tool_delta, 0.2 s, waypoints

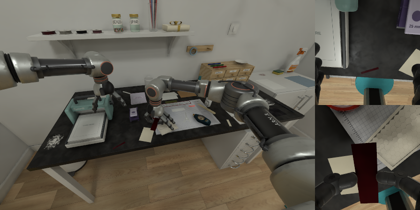R -10 510 473, 0 100 0, 96 0 -26, 24, tips 0 -22 129, 23 102 129, 0 19 130, -23 102 130. L -256 392 488, 0 100 0, 98 0 21, 126, tips 0 76 145, 23 -74 147, 0 -74 147, -23 -74 147. Camera 571, 0 62 79, 100 0 0

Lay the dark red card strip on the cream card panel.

R485488501500500492498t500500499i500500500m500499500r500500500 L500500500
